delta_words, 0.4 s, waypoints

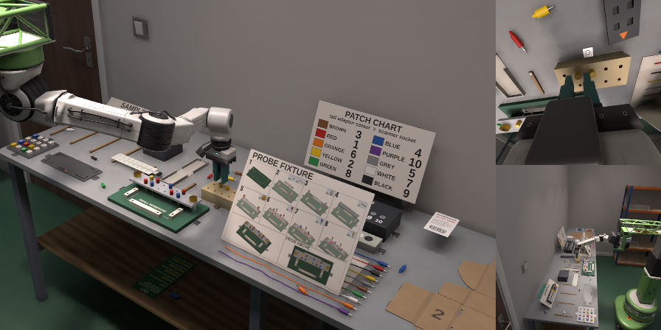R -68 999 1689, 0 100 0, 81 0 -58, 21. Base. Camera 1079, 1 49 87, 100 -3 0

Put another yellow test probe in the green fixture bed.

R right 1 down 20 tipaway 0 B500500500
